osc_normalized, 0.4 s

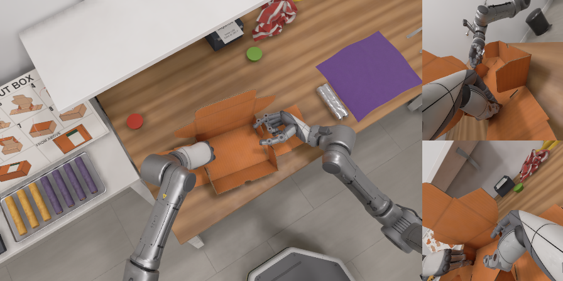R 625 -109 81, 24 95 -20, 93 -29 -22, 27, tips 14 20 134, 18 80 135, 7 47 80, -11 44 71. L 670 76 31, 29 -15 -95, 18 98 -11, 0, tips 17 -43 134, 18 -56 136, 7 -48 67, -11 -46 60. Base. Camera 362 193 1136, 29 -14 -95, -53 -85 -3

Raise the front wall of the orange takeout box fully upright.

[0.000, 0.000, 0.000, 0.000, 0.000, 0.000, 0.45, 0.000, 0.000, 0.000, -0.007, 0.006, 0.001, 0.000, 0.000, 0.000, 0.000, 0.000, 0.000, 0.015, -0.007, 0.034, 0.003, 0.006, -0.007, 0.99, -0.053, 0.103, 0.034, -0.017, -0.102, 0.042, 0.000, 0.000, 0.000, 0.000, 0.000, 0.000, 0.000, 0.000, 0.000]
